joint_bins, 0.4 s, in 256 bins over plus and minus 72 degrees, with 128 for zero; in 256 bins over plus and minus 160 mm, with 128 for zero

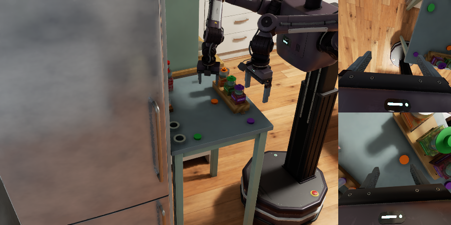R joints 112 34 -124 102 -75 15 102, 459 -203 996, -10 -12 -99, -79 61 0, 74. L joints 145 33 -134 100 -75 41 145, 488 217 1195, 0 0 -100, 0 -100 0, 110. Torso joints 800. Base. Camera 1314 1222 2058, -32 -73 -60, -91 42 -3

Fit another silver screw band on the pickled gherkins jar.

126 100 117 105 135 126 66 173 128 128 128 128 128 128 128 255 128 128 128 128
